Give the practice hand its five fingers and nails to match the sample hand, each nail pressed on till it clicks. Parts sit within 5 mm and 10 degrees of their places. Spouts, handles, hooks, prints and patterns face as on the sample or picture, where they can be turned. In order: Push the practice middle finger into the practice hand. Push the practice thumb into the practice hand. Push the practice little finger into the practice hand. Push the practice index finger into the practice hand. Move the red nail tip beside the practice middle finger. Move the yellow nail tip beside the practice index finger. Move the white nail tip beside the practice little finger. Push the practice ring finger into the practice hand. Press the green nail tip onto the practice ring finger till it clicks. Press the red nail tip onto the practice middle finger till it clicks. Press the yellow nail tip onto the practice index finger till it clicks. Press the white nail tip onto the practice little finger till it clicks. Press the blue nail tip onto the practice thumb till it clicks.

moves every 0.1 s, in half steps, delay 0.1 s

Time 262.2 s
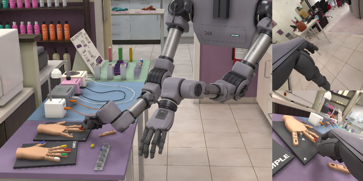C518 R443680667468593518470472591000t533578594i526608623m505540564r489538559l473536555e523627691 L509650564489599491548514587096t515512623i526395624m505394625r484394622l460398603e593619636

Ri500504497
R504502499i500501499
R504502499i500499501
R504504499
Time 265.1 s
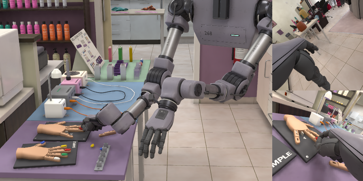C518 R443681666467593518470471591000t533578594i527612621m505540564r489538559l473536555e522626690 L509650564489599491548514587096t515512623i526395624m505394625r484394622l460398603e593619636

hold
R504504499
R504504499i500495502
R504504499
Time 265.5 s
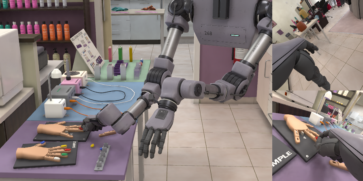C518 R443681666467593518470471591000t533578594i527612620m505540564r489538559l473536555e522626689 L509650564489599491548514587096t515512623i526395624m505394625r484394622l460398603e593619636

R504504499
R504506499i499494502
hold
hold
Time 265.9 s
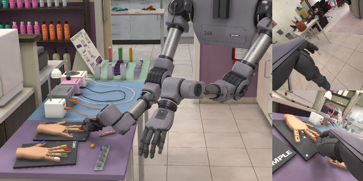C518 R443681666467593519470471591000t533578594i527612620m505540564r489538559l473536555e522626689 L509650564489599491548514587096t515512623i526395624m505394625r484394622l460398603e593619636

R502500499i499493503
R501496502
R499494503i499493503
R499494503
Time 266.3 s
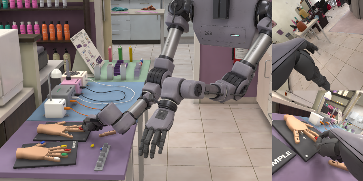C518 R443680666467593518470471591000t533578594i526608622m505540564r489538559l473536555e522626690 L509650564489599491548514587096t515512623i526395624m505394625r484394622l460398603e593619636

R498494501497500499500
R498494501496500499500i500497501
R498496501496498499500
R498498501495498497500i500503498
